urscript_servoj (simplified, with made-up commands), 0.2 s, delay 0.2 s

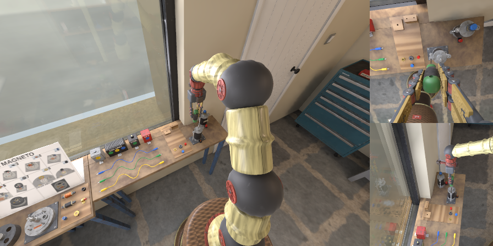R joints 4 21 15 87 0 58 166, 649 -43 297, -1 0 -100, 17 -99 0, 31. Torso joints 284. Camera 55 172 952, 63 -16 -76, -24 -97 0
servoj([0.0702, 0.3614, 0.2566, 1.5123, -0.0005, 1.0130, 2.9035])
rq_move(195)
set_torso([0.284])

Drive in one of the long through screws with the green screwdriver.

servoj([0.0647, 0.3550, 0.2590, 1.5090, -0.0071, 1.0189, 2.2792])
rq_move(220)
